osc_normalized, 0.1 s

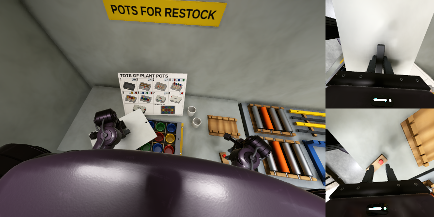R 264 -334 90, 1 1 -100, 88 -47 0, 34. L 285 260 128, 0 1 -100, 77 64 0, 19. Base. Camera 118 8 753, 50 7 -86, 13 -99 0

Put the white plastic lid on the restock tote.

[0.001, -0.004, 0.000, 0.004, -0.002, -0.007, 0.38, 0.020, -0.146, 0.000, -0.005, 0.002, -0.152, 1.00, 0.000, 0.000, 0.000]
